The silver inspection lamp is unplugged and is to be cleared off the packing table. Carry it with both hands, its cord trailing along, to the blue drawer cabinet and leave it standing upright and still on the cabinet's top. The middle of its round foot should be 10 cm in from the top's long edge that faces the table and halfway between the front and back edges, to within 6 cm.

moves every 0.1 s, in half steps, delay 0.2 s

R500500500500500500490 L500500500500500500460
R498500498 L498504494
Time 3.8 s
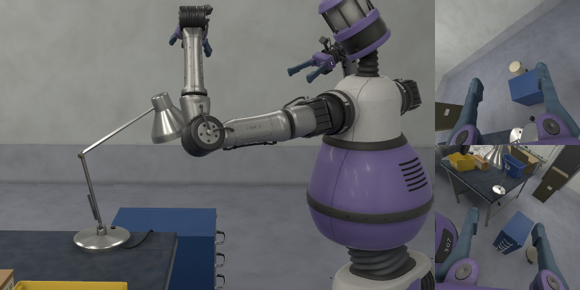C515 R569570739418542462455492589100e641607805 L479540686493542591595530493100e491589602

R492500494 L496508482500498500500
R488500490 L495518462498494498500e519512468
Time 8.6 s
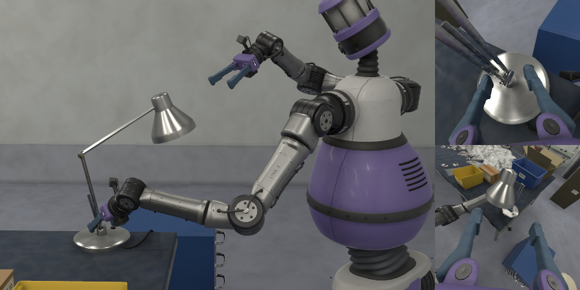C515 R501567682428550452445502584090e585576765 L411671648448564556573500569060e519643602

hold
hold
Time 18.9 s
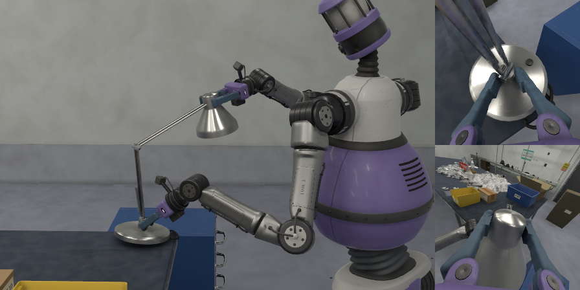C515 R490581680421523443442504582052e586598764 L445671651430564531539499592028e554660605

R466488475506500490500e481434468 L496498498
R470492480504502490500e486436470 L496500498e498500502
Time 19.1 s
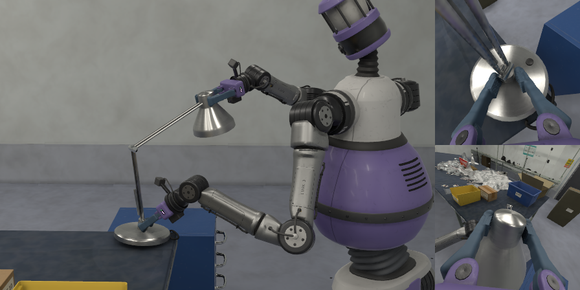C515 R486579677422528443442504581052e583591760 L445671651430564531539499592051e554660605

R478494484502502492500e494442480 L490500502500498500500
R486496490502502496500e498450488 L484500504500496500500
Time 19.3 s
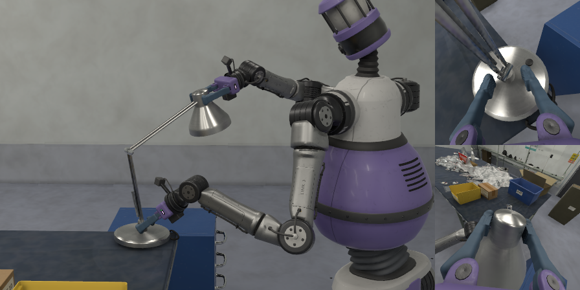C515 R483578675423531444442504581052e581584757 L444671651430564530539500592051e554660605

R492498498e500472496 L482502506
Re500488500 L482502506498498500500
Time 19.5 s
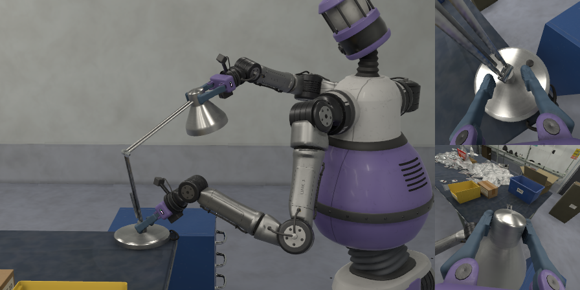C515 R481578673424533445442504582052e581579755 L443671651429564530538500592051e552660606

R498500504498502498500 L488500504500498500500
hold
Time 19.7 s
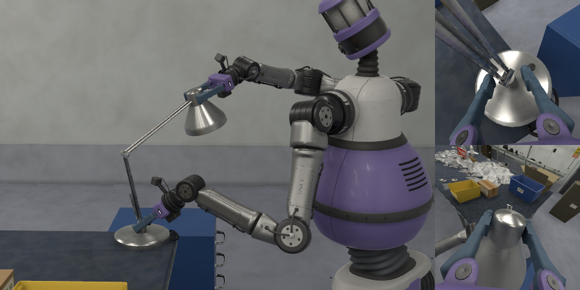C515 R481577673424534445442504581052e581577755 L440671652429564529537500593051e551660607

L500500500
L500500500500500500460
